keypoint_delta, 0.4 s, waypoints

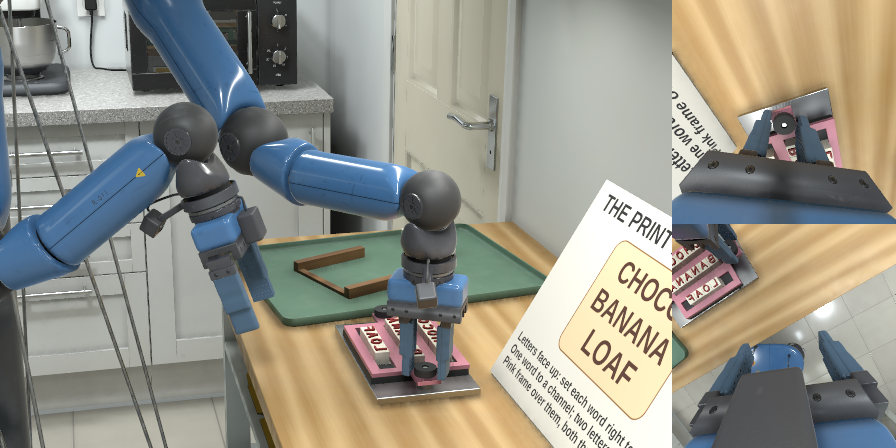R -99 512 1263, 34 94 -4, -12 0 -99, 94. L 118 620 1323, 0 100 0, -96 0 29, 35. Base. Camera 661, 0 31 95, 100 0 0

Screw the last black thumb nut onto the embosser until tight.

R500500500 L500499500512500471487500528 B500500500
